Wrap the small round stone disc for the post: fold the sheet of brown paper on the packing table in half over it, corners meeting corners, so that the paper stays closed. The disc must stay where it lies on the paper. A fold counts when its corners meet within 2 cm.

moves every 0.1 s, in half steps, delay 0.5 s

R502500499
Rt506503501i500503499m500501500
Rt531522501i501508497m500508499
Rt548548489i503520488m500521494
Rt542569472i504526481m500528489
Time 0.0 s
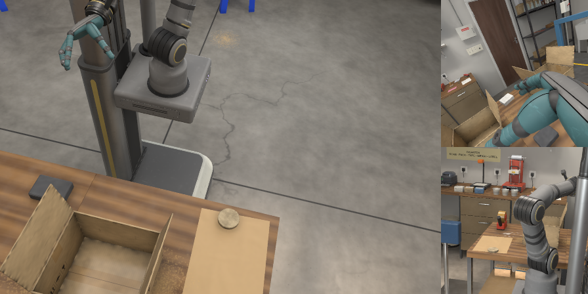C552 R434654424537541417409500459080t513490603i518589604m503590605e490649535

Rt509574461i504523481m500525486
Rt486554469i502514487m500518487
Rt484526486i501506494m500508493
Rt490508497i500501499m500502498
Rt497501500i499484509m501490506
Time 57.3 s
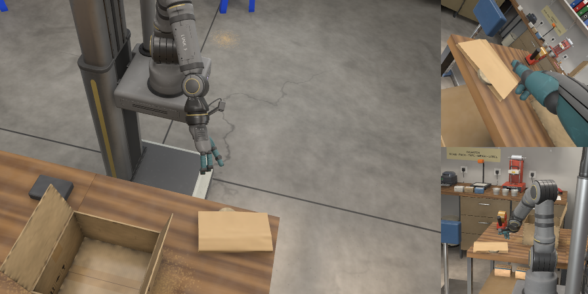C552 R503727409500599486520486403000t554580567i519568588m504571594e474639501

hold
hold
hold
hold
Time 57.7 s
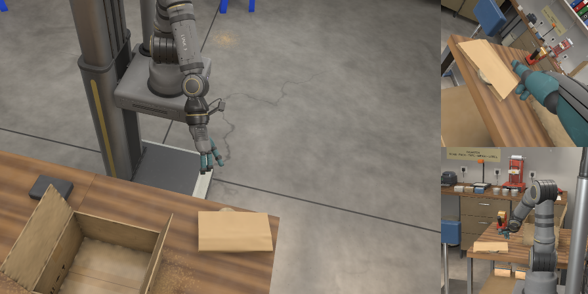C552 R503727409500599486520486403000t554580567i519568588m504571594e474639501

done
